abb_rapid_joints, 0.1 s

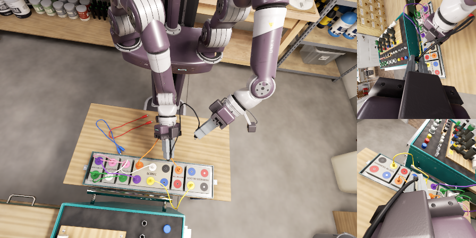R joints -35 22 48 86 37 -36 -48, 543 51 187, 83 14 -54, 43 -79 44, 11. L joints 13 19 0 117 -113 -47 -7, 497 139 342, 43 -59 -69, -65 32 -68, 11. Torso joints 808. Base. Camera 706 28 873, -42 6 -90, -8 99 11
T_ROB_R: MoveAbsJ [-34.8,21.8,47.9,86.3,36.7,-36.4,-48.3], vmax, fine, tool0;
T_ROB_R: g_MoveTo 11.2;
T_ROB_L: MoveAbsJ [13.3,18.5,-0.5,116.8,-113.1,-46.7,-6.8], vmax, fine, tool0;
T_ROB_L: g_MoveTo 11.5;
Set_torso [808.3];
Set_base [0.0,0.0,0.0];

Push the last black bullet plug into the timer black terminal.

T_ROB_R: MoveAbsJ [-29.5,25.0,43.8,81.4,32.2,-17.8,-45.2], vmax, fine, tool0;
T_ROB_R: g_MoveTo 0.0;
T_ROB_L: MoveAbsJ [15.1,21.2,-0.4,115.0,-114.4,-46.2,-0.6], vmax, fine, tool0;
T_ROB_L: g_MoveTo 0.5;
